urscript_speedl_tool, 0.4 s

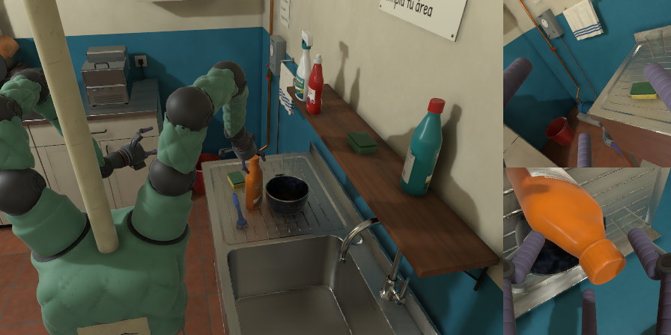R 5 839 1305, 26 84 47, -55 -27 79, 82. L -358 730 1284, 66 0 75, 75 0 -66, 102. Camera 1970, 0 55 83, 100 0 0

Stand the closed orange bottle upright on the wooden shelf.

speedl(in_tool([0.001, -0.001, 0.006, 0.01, 0.01, -0.01]), a=5) # right
rq_move(51) # right
speedl(in_tool([0.000, 0.000, 0.000, 0.00, 0.00, 0.00]), a=5) # left
rq_move(0) # left
